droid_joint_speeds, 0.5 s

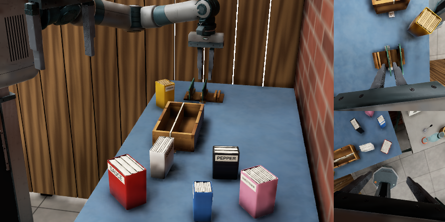R joints 111 20 -79 114 -64 98 -82, 442 -22 346, 0 0 -100, 0 -100 0, 128. L joints -40 67 53 105 76 -104 -64, 320 696 86, 0 0 -100, -87 -49 0, 26. Torso joints 725. Base. Camera 1239 -597 627, -60 70 -40, 76 65 0

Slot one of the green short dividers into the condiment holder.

[0.00, 0.00, 0.00, 0.00, 0.00, 0.00, 0.00, 0.00, 0.01, -0.04, -0.16, -0.04, -0.07, 0.15, -0.02, 0.80, 0.000, 0.000, 0.000, 0.000]
